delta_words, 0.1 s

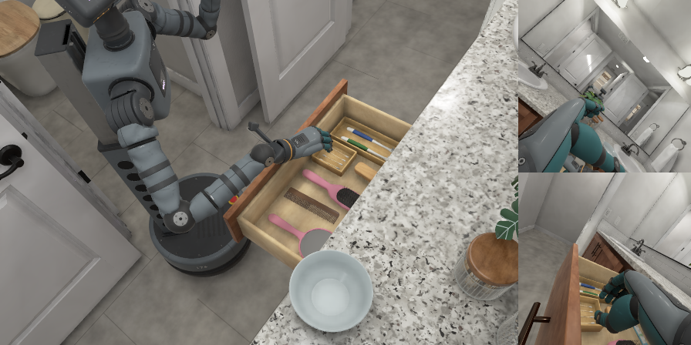R 26 1032 727, 32 90 28, 81 -42 42, 22, tips 15 29 125, 21 65 125, 4 65 125, -12 66 122, -28 68 109. L -153 633 951, -11 -4 -99, -96 28 10, 96, tips 15 12 123, 21 -106 124, 4 -106 125, -13 -107 122, -28 -104 102. Camera 1158, -11 84 53, 99 14 0

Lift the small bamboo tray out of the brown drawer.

R right 8 down 15 near 2 tipnear 1 ccw 9 tipleft 2t500500500i500500500m500500500r500501500l500500500 L right 0 tipaway 0
